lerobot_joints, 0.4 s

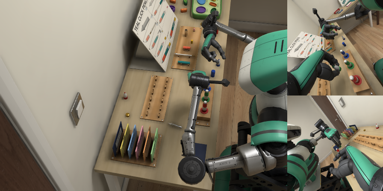R joints 2 51 32 116 141 -101 16, 304 -263 171, -71 65 -26, 68 73 -1, 12, tips 15 28 125, 15 67 126, 6 43 74, -10 40 66, -21 40 59. L joints 95 26 -66 121 85 -71 8, 376 -97 138, 1 -6 -100, -10 99 -6, 8, tips 15 -36 124, 24 -59 126, 7 -59 125, -10 -42 56, -22 -42 51. Torso joints 128. Base. Camera 352 859 1298, 18 -60 -78, -98 -21 -6
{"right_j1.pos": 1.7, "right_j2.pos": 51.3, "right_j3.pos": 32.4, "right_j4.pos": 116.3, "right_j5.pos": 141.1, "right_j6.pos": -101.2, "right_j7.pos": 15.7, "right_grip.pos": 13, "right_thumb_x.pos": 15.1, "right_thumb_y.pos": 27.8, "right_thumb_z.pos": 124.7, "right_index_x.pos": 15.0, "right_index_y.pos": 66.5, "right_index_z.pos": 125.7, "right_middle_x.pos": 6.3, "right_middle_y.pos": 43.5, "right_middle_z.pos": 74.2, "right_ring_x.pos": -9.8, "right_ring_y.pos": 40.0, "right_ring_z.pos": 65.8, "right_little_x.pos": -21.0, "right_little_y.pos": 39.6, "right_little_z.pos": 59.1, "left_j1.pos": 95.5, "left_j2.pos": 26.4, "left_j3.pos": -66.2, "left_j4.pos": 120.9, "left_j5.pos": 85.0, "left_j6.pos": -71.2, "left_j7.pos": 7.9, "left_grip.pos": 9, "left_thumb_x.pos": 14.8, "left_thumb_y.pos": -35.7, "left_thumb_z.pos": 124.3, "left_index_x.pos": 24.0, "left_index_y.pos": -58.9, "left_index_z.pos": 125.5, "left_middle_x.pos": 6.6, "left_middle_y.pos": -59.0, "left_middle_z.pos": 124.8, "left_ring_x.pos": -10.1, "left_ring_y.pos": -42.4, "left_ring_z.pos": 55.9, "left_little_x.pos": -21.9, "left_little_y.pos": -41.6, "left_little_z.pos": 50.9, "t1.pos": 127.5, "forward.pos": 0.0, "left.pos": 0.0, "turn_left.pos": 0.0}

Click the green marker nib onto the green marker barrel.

{"right_j1.pos": 1.8, "right_j2.pos": 51.3, "right_j3.pos": 32.4, "right_j4.pos": 116.2, "right_j5.pos": 141.1, "right_j6.pos": -101.1, "right_j7.pos": 15.7, "right_grip.pos": 12, "right_thumb_x.pos": 14.9, "right_thumb_y.pos": 27.9, "right_thumb_z.pos": 124.7, "right_index_x.pos": 15.3, "right_index_y.pos": 66.2, "right_index_z.pos": 125.7, "right_middle_x.pos": 6.2, "right_middle_y.pos": 42.9, "right_middle_z.pos": 73.7, "right_ring_x.pos": -9.9, "right_ring_y.pos": 39.9, "right_ring_z.pos": 65.8, "right_little_x.pos": -20.7, "right_little_y.pos": 39.6, "right_little_z.pos": 59.1, "left_j1.pos": 96.1, "left_j2.pos": 22.4, "left_j3.pos": -67.6, "left_j4.pos": 123.6, "left_j5.pos": 81.0, "left_j6.pos": -70.5, "left_j7.pos": 15.0, "left_grip.pos": 0, "left_thumb_x.pos": 17.0, "left_thumb_y.pos": -47.2, "left_thumb_z.pos": 120.5, "left_index_x.pos": 23.0, "left_index_y.pos": -52.0, "left_index_z.pos": 123.5, "left_middle_x.pos": 6.3, "left_middle_y.pos": -54.3, "left_middle_z.pos": 122.9, "left_ring_x.pos": -10.3, "left_ring_y.pos": -42.6, "left_ring_z.pos": 55.8, "left_little_x.pos": -21.6, "left_little_y.pos": -42.0, "left_little_z.pos": 50.4, "t1.pos": 127.7, "forward.pos": 0.0, "left.pos": 0.0, "turn_left.pos": 0.0}
